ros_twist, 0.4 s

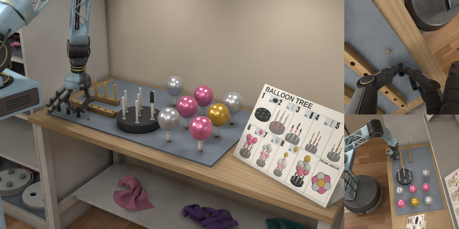R 561 249 51, -7 4 -100, -87 49 8, 16, tips 0 -21 176, 30 123 159, 0 18 179, -30 124 157. Camera -535 -1323 910, 67 61 -43, 68 -74 0

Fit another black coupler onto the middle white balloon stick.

twist: {linear: {x: 0.000, y: 0.000, z: 0.000}, angular: {x: 0.00, y: 0.00, z: 0.00}}
gripper: {position: 0.000}
thumb: {thumb_x: 0.000, thumb_y: 0.026, thumb_z: -0.012}
index: {index_x: 0.000, index_y: -0.009, index_z: 0.008}
middle: {middle_x: 0.000, middle_y: -0.045, middle_z: -0.022}
ring: {ring_x: 0.000, ring_y: -0.011, ring_z: 0.010}
